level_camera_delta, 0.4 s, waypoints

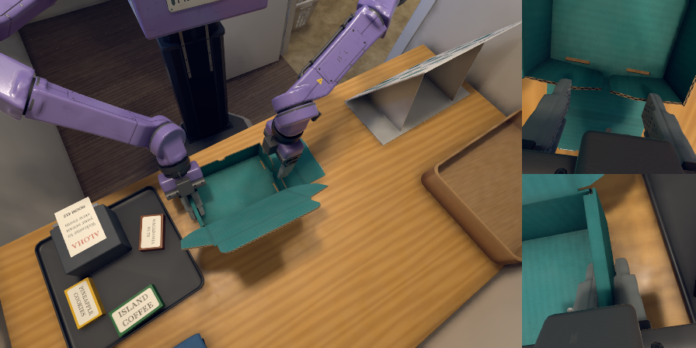R -118 689 213, 27 81 -53, -89 0 -46, 14. L 82 637 336, -6 100 -4, -46 1 89, 71. Base. Camera 713, 6 90 42, 100 -7 0

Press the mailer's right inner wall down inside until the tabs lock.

R501499499506499503511 L500510500501500499501 B500500501
